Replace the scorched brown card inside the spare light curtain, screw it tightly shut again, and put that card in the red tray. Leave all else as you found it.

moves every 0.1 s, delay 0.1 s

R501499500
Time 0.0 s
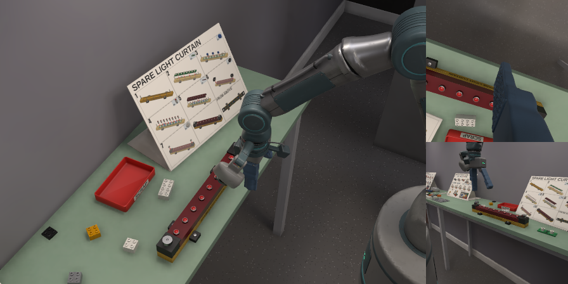C546 R522774477500600500458500409090e595650458

B504502500
B515508500
B530515500
B542520500
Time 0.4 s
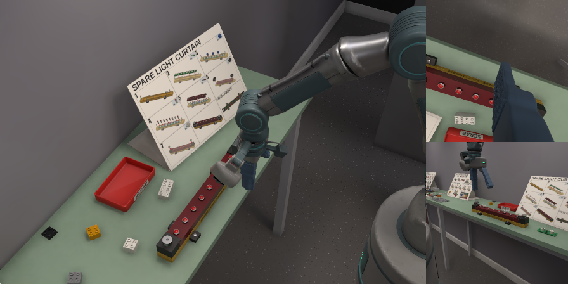C546 R518773477499600500458499409090e592650458

B549524500
B550524500
B545522500
B534517500
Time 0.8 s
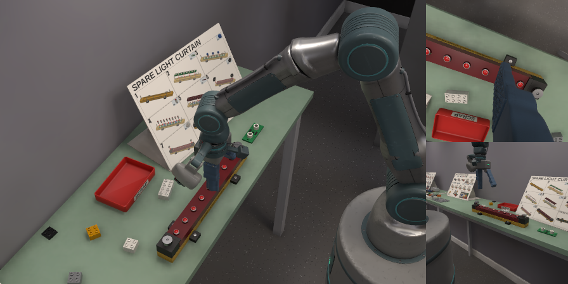C546 R495774476500600500458500409090e571650458

B520510500
hold
hold
hold
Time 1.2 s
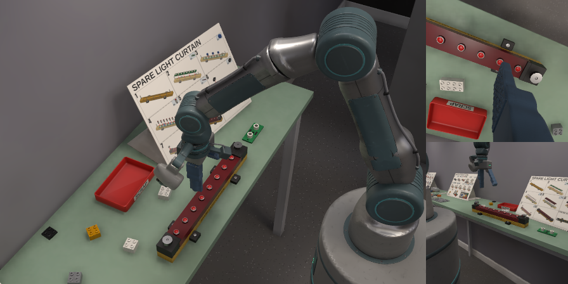C546 R488773476500600500458500409090e562650457

hold
hold
hold
hold
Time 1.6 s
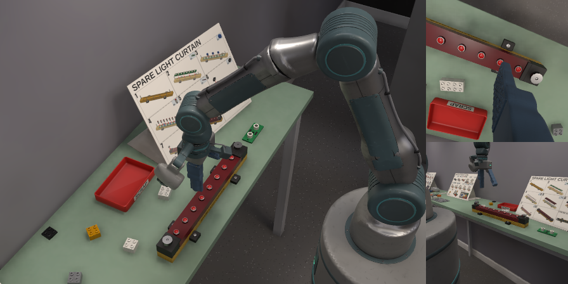C546 R487774476500600500458500409090e561650457

R494506493500504500460
R486514486500508500460
R478523479500513500460
R474527475500515500500
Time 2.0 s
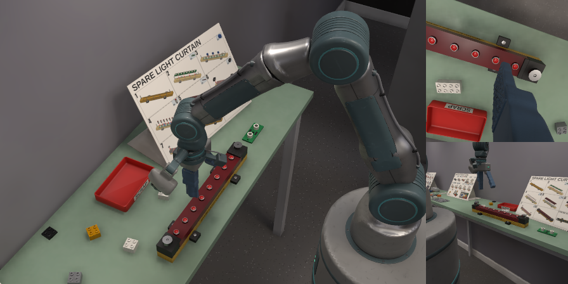C546 R483778472500600500452500413082e557652457

R472529472500516501466
R472529472500517501500
R474528473500517501500
R475525476500515501500
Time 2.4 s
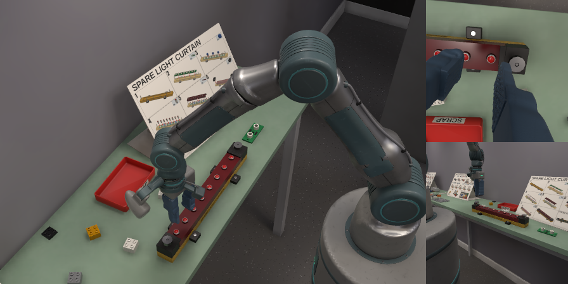C546 R472791461501600500432501427037e543660453

R481519481500511501500
R488512487500507501500
R495505494500504502500
hold
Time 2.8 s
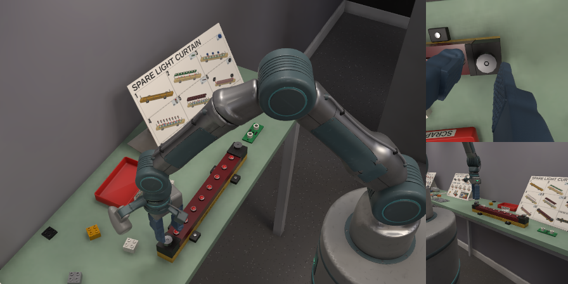C546 R464798453500600500422501438037e534667449

hold
hold
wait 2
R502498501
hold
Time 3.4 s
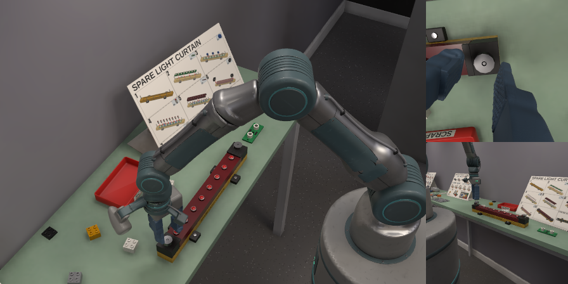C546 R464798453500600500421500438037e534667449

hold
hold
R501506500
R501513501
R501518501
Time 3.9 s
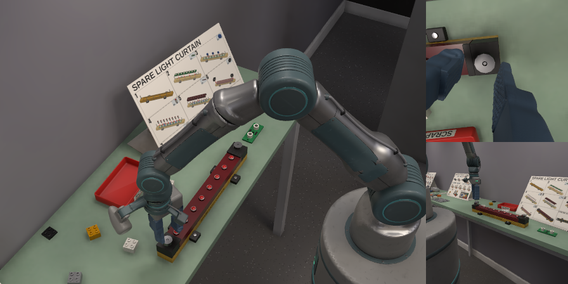C546 R464799453499600500421500438037e533668450

R501516501
R503512502
R505507503500500500463
hold
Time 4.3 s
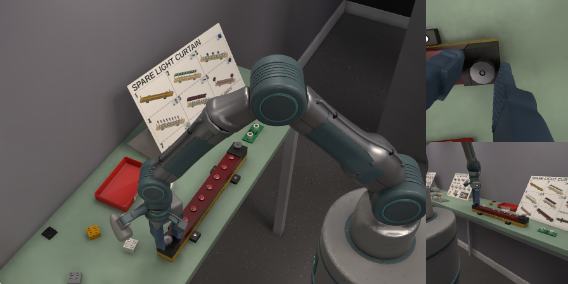C546 R464807454500600500421500438037e530671450

hold
hold
hold
hold
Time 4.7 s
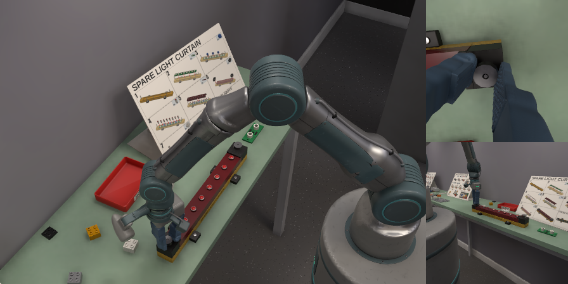C546 R465807454499600500422500438024e530671450

R502499501500497499500
R502499500500486499500
R504499499500472499500
R505499498500457499500
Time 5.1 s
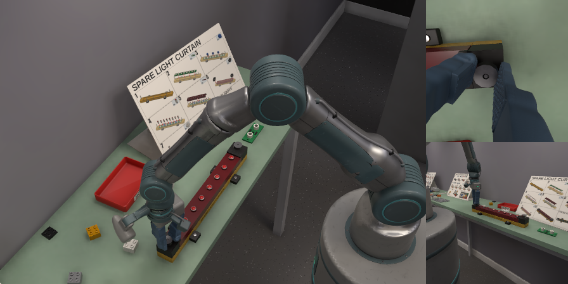C546 R465807454499600500430500428024e530671450

R506499498500448499500
R507499499500443499500
R507499500500442499500
R507499501500442499500
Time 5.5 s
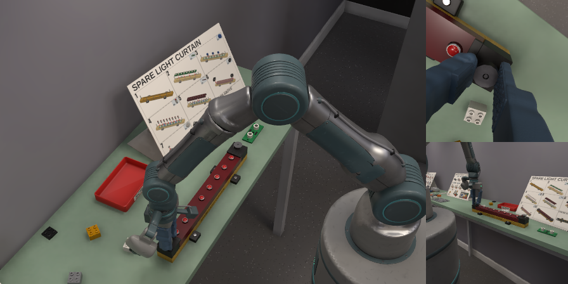C546 R467807453499600500498500400024e531670450

R507499502500443499500
R506499503500443499500
R506499504501442500500
R505499505501442500500
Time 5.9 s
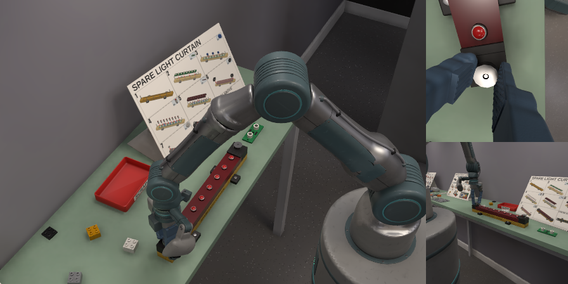C546 R469807454500600499573500431024e532669450

R504499506500442500500
R502499506500442500500
R501499506501443500500
R500499505501443500500
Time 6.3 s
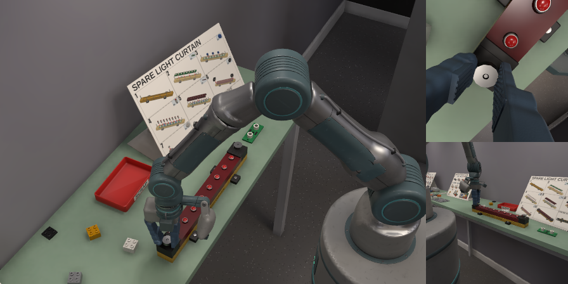C546 R470807456500600499600500498024e532669452

R499499505501442500500
R498499504500442500500
R498499503500446500500
R499499502500465500500
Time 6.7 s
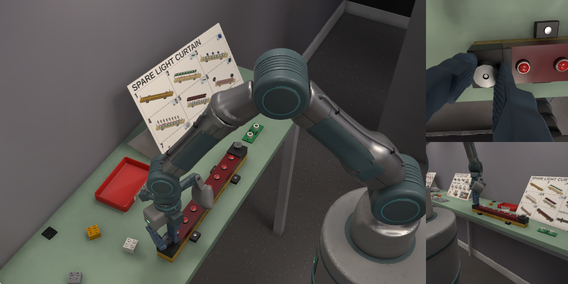C546 R469807458500600500561500579024e531670453

hold
hold
hold
R502499500500500501512
hold
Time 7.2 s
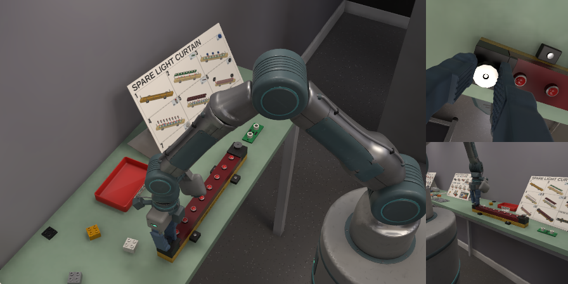C546 R468807459501600500544500590024e531670453

hold
R501499500500501500500
R501499501
R502499502
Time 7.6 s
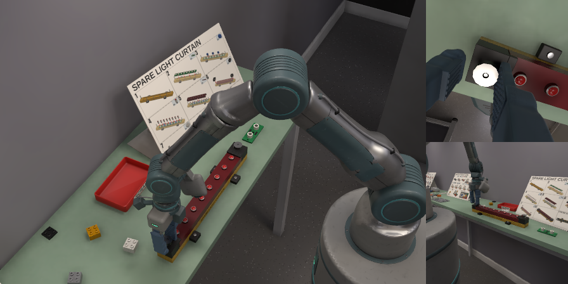C546 R469807459500600500544500590036e531670453

R504499502500513500500
R506499500500535500500
R507499497500552501500
R506499494500558501500
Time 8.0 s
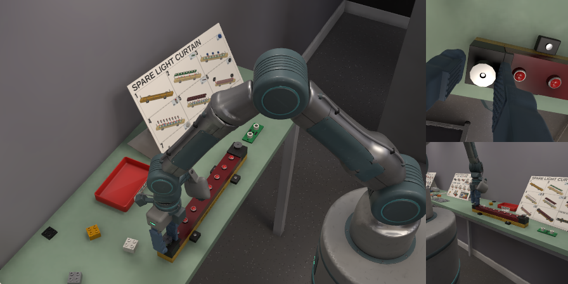C546 R470807459500600500563500578036e532669453

R505498493500558500500
R503498493500558500500
R501499492500559500500
R500499492500559500500
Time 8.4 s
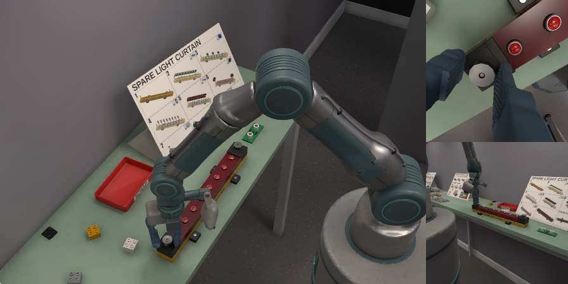C546 R471807456500600500600500506036e533669451

R498499493500558500500
R497498495500558500500
R495498496500558501500
R494499496500559501500
